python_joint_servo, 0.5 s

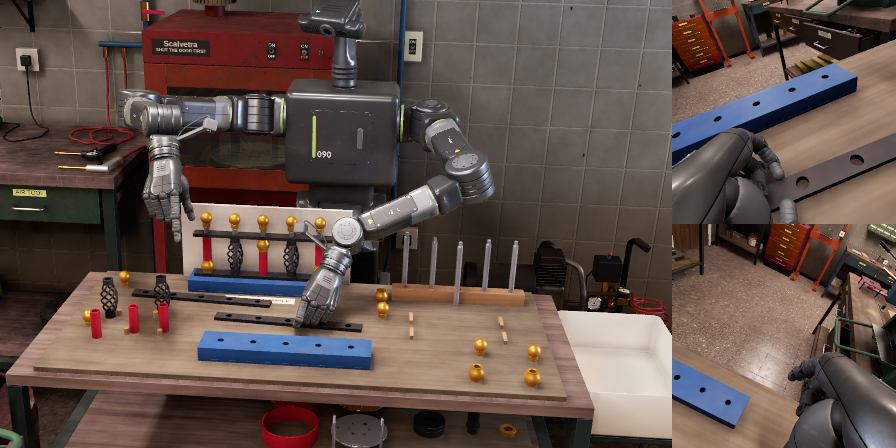R joints 105 52 -95 81 90 -59 36, 603 -279 1135, 0 26 -97, 100 0 0, 72, tips 15 -12 123, 15 105 124, 6 43 75, -10 40 66, -22 39 60. L joints 84 18 -110 89 38 -42 105, 532 -58 892, 0 -40 -91, -100 6 -3, 11, tips 18 -28 107, 18 -65 108, 6 -45 63, -10 -42 56, -22 -42 51. Torso joints 342. Base. Camera 2189 118 1755, -93 -6 -35, -7 100 3
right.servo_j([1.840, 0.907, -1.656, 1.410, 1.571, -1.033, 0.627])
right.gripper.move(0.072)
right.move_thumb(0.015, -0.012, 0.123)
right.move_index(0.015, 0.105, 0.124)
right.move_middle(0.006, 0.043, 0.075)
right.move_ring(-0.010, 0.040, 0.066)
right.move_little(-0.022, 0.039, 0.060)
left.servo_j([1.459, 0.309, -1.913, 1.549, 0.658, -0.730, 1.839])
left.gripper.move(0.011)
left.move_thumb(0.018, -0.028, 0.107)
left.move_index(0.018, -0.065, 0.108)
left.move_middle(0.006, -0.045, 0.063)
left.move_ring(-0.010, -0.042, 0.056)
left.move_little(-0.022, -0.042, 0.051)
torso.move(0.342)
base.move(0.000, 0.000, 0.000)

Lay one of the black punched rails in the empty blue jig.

right.servo_j([1.841, 0.908, -1.656, 1.414, 1.570, -1.033, 0.629])
right.gripper.move(0.051)
right.move_thumb(0.015, 0.000, 0.124)
right.move_index(0.015, 0.088, 0.123)
right.move_little(-0.021, 0.039, 0.059)
left.servo_j([1.501, 0.322, -1.897, 1.588, 0.704, -0.759, 1.819])
left.gripper.move(0.000)
left.move_thumb(0.020, -0.051, 0.093)
left.move_index(0.023, -0.041, 0.093)
left.move_ring(-0.010, -0.043, 0.056)
left.move_little(-0.021, -0.041, 0.052)
